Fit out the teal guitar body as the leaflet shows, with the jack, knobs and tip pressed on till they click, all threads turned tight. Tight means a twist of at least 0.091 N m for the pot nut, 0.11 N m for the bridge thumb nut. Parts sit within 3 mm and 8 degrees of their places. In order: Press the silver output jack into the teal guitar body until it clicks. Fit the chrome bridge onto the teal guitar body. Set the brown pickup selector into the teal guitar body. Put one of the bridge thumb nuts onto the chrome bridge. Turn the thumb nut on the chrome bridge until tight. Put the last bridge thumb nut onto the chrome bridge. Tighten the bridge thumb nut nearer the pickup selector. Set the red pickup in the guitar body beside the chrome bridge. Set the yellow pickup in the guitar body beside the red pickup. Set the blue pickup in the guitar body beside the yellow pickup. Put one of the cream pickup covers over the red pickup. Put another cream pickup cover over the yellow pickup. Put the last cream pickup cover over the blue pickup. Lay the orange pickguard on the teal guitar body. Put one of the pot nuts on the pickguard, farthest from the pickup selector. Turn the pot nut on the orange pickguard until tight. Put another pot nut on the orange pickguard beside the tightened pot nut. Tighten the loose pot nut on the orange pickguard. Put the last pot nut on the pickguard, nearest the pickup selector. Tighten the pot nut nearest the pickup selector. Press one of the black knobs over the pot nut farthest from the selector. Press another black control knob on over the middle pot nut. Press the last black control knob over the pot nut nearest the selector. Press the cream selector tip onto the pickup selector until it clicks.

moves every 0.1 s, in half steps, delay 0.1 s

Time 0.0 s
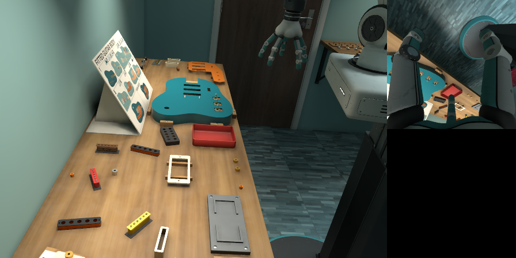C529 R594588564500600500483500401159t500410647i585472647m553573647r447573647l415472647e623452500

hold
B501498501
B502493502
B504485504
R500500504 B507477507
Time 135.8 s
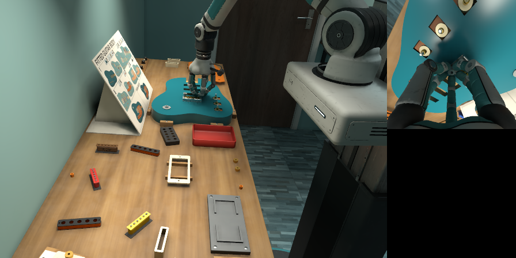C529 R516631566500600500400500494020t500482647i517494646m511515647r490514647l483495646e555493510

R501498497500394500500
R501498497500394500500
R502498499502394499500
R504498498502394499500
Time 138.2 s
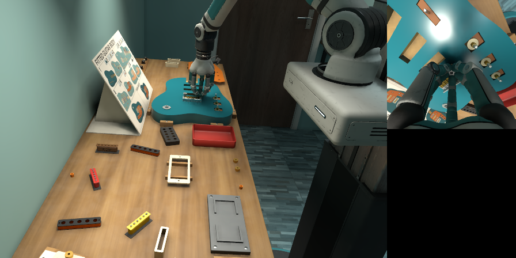C529 R516631566500600500480500402012t500487647i512495647m509511647r493512647l487496646e555493510

R502502499500608500500m495495497r501492497l506501497
R502502499500608500500
R502502499500608500500m491498496l507500496
R499500498500608500500i494502497m489500497r504492496
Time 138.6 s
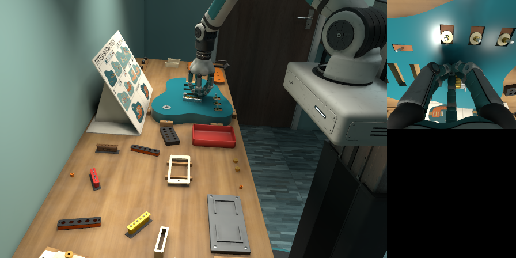C529 R516631566500600500417500444012t500488647i512495647m513507646r491513648l487497646e555493510

R499500498500608500500
R500500500502608499500
R500500500502608499500i495500497l506502497
R501500502500608500500
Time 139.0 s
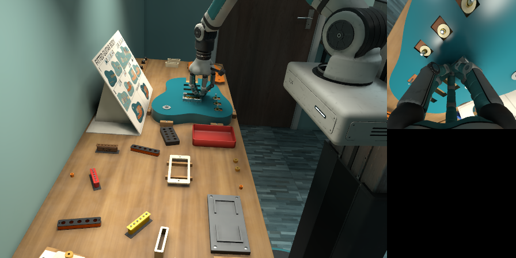C529 R516631566500600500402500519012t500488647i512495647m510509646r491512648l487495646e555493510

R501500502501608502500
R501500502501608502500i496504497
R501500502500606500500
R501500502500606500500i496503498r506493496
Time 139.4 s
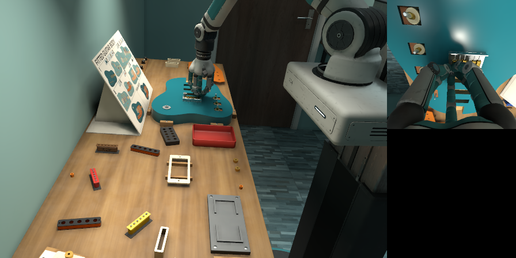C529 R516631566500600500452500588012t500487647i512494646m510510647r490511647l487495646e555493510

R501500502500608500500
R504500503500608500500
R498500501503608501500
R494502501503610501500
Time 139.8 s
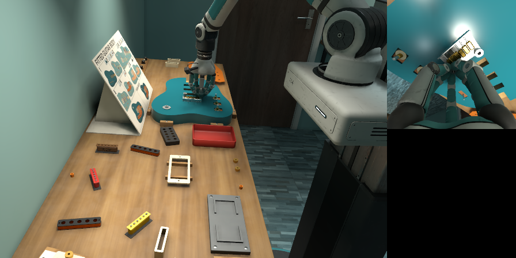C529 R517631566500600499517501599012t500487648i515491647m511513648r494509646l490496645e555493511

R496502502500610500500i492507496m498492496r502497497l502502499
R497502504500608500500m501490496
R497502504503608501500
R500502504503608501500
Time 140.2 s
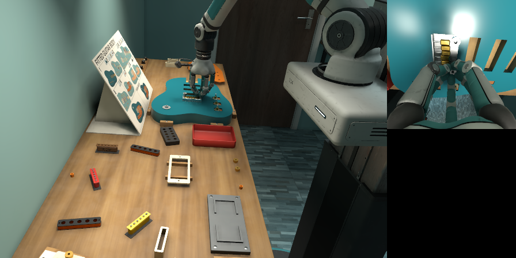C529 R516631565500600499587500550011t500488647i512491647m508513648r492510646l489497645e555493510

R500502504501608502500i494507496r504495497
R502502504500608500500
R503502505502608499500
R505500504502608499500
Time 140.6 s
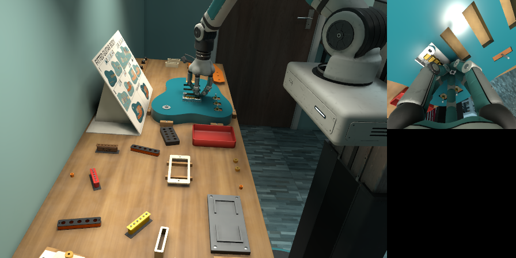C529 R516631566500600499599500484011t500487647i512491647m508513647r492509646l489497645e555493510

R504500503500598500500
R505500502500560500500t499505498i496508497r505496497
R505500502502522499500t499505497l505501497
hold
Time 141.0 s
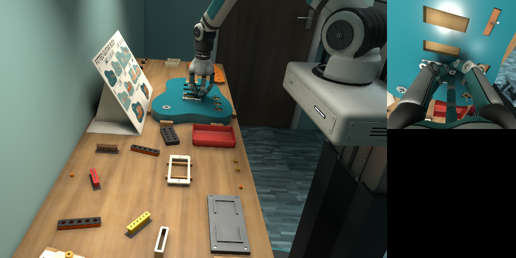C529 R516631566500600500575500434011t500487647i512492647m508513647r492510646l488497646e555493510

hold
R507496501t499503499i497505498m499494498r504497498l503501499
R507492501500494500500t500501500i499501500m500498500r501499500l501500500
R507494501500458500500t500499500i501500500m500501500r499500500l499500500
R505496502500418500500r500500499
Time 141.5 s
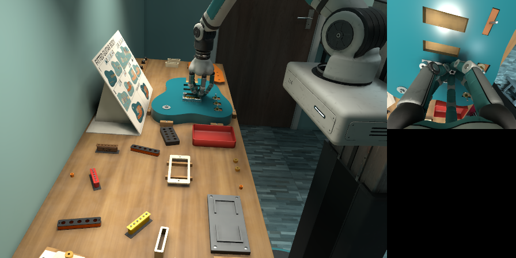C529 R516631566500600500578500438013t500486648i513491647m509513648r491510647l487496646e555492510

R504498500500398500500t500500499m501501499r500501499
R503498501500394500500t500500499i501500500m501502500l500500499
R504498498500394500500t500498499i503499499m503503500r499503499l498500499
R504498498500394500500t500497499i502499499m502502500l498501499
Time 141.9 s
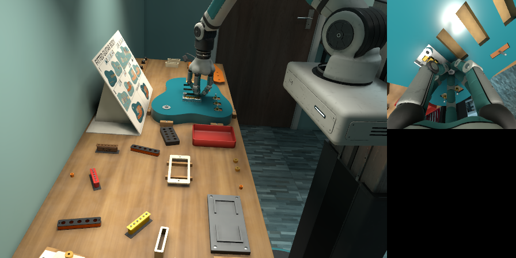C529 R516631566500600500600500506016t500485647i514491647m509514647r490511646l486494646e555493510

R504498498501394502500i501499500r499502500l498501499
R502498499501394502500i501500500l499500500
R502498499500394500500i501502500m500499500l500500501
R501498497500394500500i501503500l500499501
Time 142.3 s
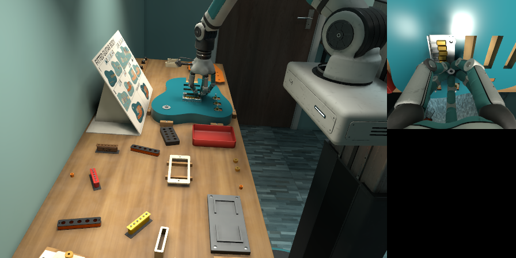C529 R516631566500600500574500568021t500482646i516490646m511516647r489513646l484495645e555492510

R501498497500394500500t500501500i501503500l500499501
R502498499500394500500
R502498499500394500500
R502498499500394500500
